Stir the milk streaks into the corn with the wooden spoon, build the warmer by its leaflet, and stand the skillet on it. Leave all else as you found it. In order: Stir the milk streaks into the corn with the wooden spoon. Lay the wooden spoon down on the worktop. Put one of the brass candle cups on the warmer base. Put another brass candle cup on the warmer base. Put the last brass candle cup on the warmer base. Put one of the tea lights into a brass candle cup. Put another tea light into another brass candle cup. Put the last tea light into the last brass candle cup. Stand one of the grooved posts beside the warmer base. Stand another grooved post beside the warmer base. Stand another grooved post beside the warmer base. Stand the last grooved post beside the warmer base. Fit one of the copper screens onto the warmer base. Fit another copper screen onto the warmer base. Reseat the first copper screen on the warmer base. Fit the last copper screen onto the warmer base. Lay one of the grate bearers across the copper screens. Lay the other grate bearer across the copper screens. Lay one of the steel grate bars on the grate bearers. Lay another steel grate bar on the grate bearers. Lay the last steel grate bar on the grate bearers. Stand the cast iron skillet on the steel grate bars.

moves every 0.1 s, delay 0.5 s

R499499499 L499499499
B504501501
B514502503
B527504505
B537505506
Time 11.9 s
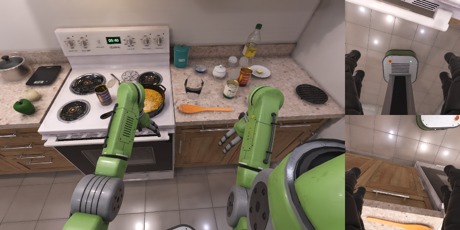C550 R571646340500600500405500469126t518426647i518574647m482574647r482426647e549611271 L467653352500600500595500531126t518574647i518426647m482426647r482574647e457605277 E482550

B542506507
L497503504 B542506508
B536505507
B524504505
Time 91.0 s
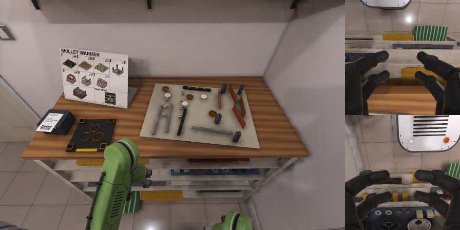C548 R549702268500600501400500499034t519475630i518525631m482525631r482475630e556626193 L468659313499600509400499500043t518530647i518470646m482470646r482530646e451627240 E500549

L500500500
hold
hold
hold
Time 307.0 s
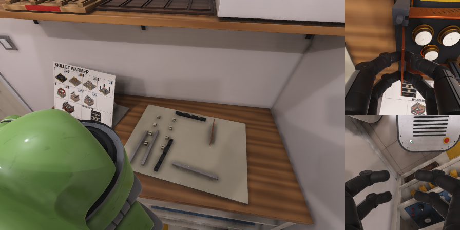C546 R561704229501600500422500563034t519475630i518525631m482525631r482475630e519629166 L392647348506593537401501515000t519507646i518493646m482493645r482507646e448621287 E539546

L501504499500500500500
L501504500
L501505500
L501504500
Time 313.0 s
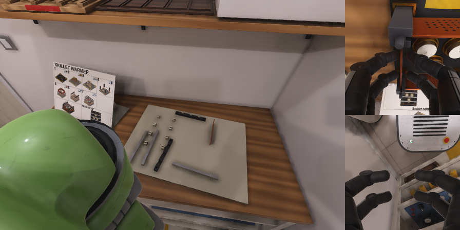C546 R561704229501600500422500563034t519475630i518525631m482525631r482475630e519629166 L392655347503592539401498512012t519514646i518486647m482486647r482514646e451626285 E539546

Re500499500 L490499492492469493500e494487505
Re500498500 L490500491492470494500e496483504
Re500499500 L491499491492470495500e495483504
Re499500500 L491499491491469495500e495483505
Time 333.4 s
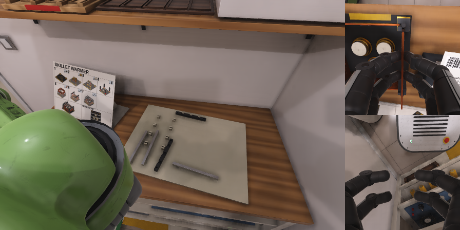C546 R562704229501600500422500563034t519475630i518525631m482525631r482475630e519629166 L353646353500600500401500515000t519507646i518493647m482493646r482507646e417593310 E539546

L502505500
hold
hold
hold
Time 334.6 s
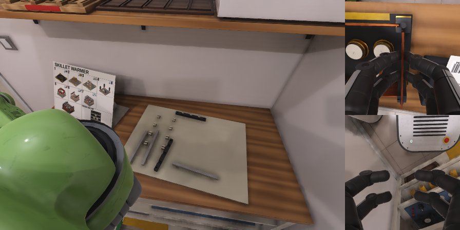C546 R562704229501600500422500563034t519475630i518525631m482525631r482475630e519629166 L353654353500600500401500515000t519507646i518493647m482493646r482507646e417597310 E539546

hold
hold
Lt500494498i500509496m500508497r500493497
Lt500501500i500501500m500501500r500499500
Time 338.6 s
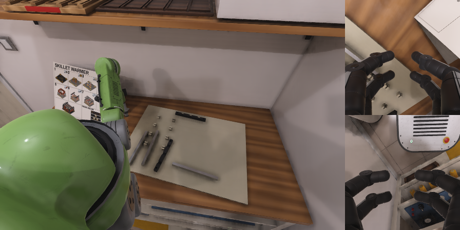C546 R561705229501600500422500563034t519475630i518525631m482525631r482475630e518629166 L442644400499600499461501592026t519521647i518479647m482479646r482521646e460595328 E539546

L544515522501514500500
L540524519501513500500
L529524514502510499500
L518519509502506499500
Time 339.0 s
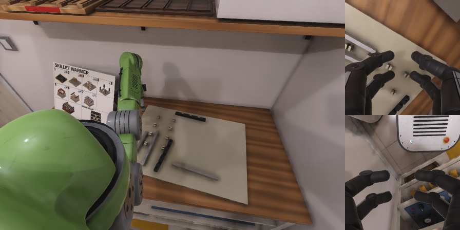C546 R561705229501600500422500563034t519475630i518525631m482525631r482475630e518629166 L463644411499600499483501599026t519521647i518479647m482479646r482521646e469591337 E539546

L508511504
hold
L499499499
hold
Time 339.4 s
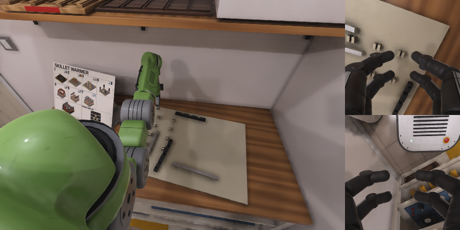C546 R561705229501600500422500563034t519475630i518525631m482525631r482475630e518629166 L481652420499600498504502600026t519521647i518479647m482479646r482521646e477590345 E539546

hold
hold
L499499498
L498499498
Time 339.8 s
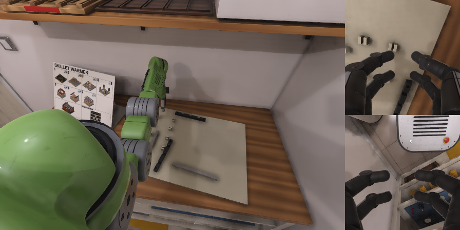C546 R561705229501600500422500563034t519475630i518525631m482525631r482475630e518629166 L484656422500600499507501600026t519521647i518479647m482479646r482521646e478591346 E539546

L499499498500501500500
hold
hold
B500500499
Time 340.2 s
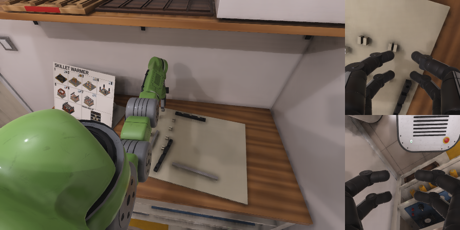C546 R561705229501600500422500563034t519475630i518525631m482525631r482475630e518629166 L484656422500600500507500600026t519521647i518479647m482479646r482521646e478591345 E539546

L500499499 B499500490
B498500473
B497499456
B496499445
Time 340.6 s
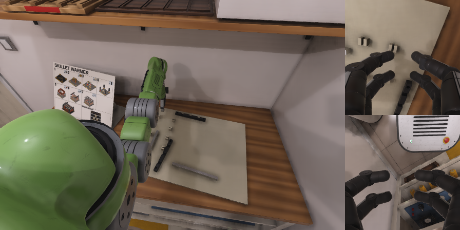C546 R561705229501600500422500563034t519475630i518525631m482525631r482475630e518629166 L484656422500600500508500600026t519521647i518479647m482479646r482521646e478591345 E539546

B495499441
B495500445
B496500456
B498500472
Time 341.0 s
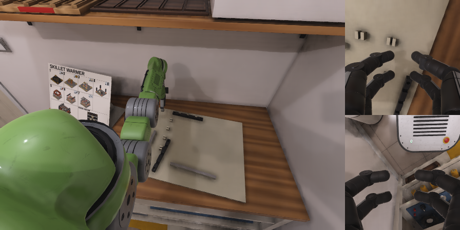C546 R561705229501600500422500563034t519475630i518525631m482525631r482475630e517629165 L484656422500600500508500600026t519521647i518479647m482479646r482521646e480591345 E539546

hold
hold
hold
hold
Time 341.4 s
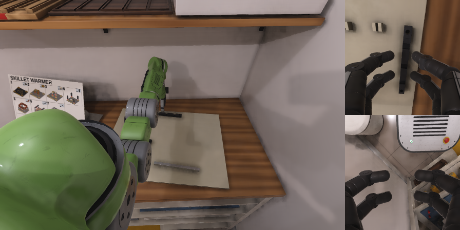C546 R561705229500600500422500563034t519475630i518525631m482525631r482475630e517629166 L484656423500600500508500600026t519521647i518479647m482479646r482521646e478591346 E539546

hold
hold
hold
hold
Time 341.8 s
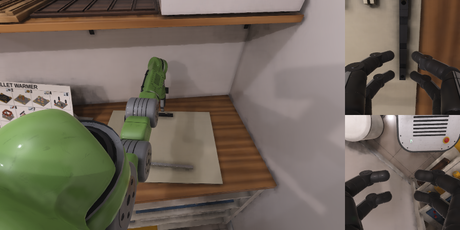C546 R561705229501600500422500563034t519475630i518525631m482525631r482475630e518629166 L484656422500600500508500600026t519521647i518479647m482479646r482521646e478591346 E539546

L500504499
L499508499
L499510500500499500500
L499510500
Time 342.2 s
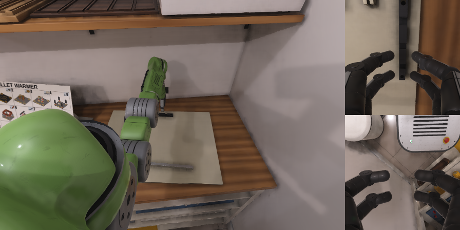C546 R561705229501600500422500563034t519475630i518525631m482525631r482475630e518629166 L484656422500600500508500600026t519521647i518479647m482479646r482521646e477591346 E539546

L500507499
L500502498501500500500
hold
hold
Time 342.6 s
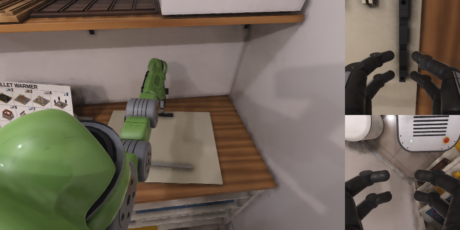C546 R561705229501600500422500563034t519475630i518525631m482525631r482475630e518629166 L484659422500600499508501600026t519521647i518479647m482479646r482521646e477592346 E539546

hold
hold
hold
L501498499
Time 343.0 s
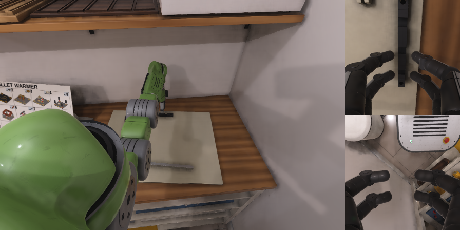C546 R561705229501600500422500563034t519475630i518525631m482525631r482475630e518629166 L483662423500600500507500600026t519521647i518479647m482479646r482521646e477593346 E539546

hold
hold
hold
L507508497
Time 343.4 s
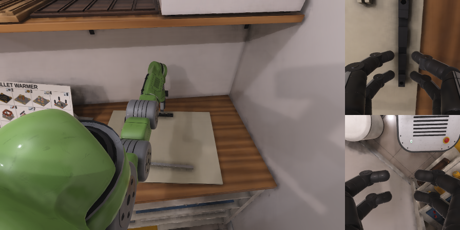C546 R561705229501600500422500563034t519475630i518525631m482525631r482475630e518629166 L483661423500600500507500600026t519521647i518479647m482479646r482521646e477593346 E539546

L514517496
L513520497
L507517498
L502512498
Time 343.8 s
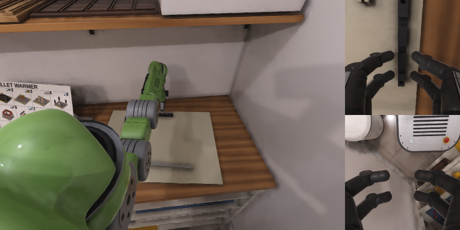C546 R561705229501600500422500563034t519475630i518525631m482525631r482475630e518629166 L484661423500600500507500600026t519521647i518479647m482479646r482521646e477593346 E539546

L500505499
hold
hold
Lt500497500i500503500m500503500r500498500
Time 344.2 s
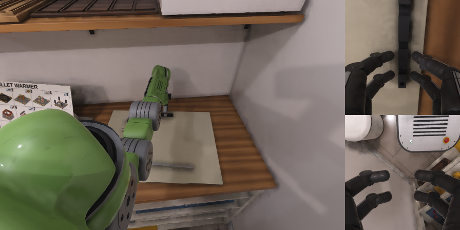C546 R561705229501600500422500563034t519475630i518525631m482525631r482475630e518629166 L488668422500600500507500600026t519521647i518479647m482479646r482521646e480596346 E539546

Lt500495500i500505500m500505500r500496500
Lt500495500
Lt500495500i500505500m500505500r500496500
Lt500495500i500505500m500505500r500496500
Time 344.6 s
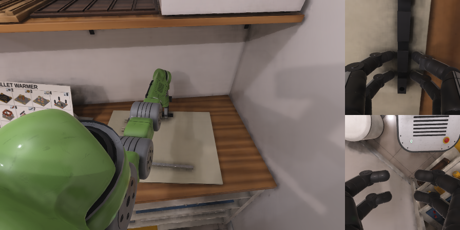C546 R561705229501600500422500563034t519475630i518525631m482525631r482475630e518629166 L488671422500600500507500600026t519521647i518479647m482479646r482521646e480596346 E539546

Lt500495500i500505500m500505500r500496500
Lt500500499i500501500m500500499r500496501
Lm500500499r500499500
Lt500490496i500513495m500513495r500489495
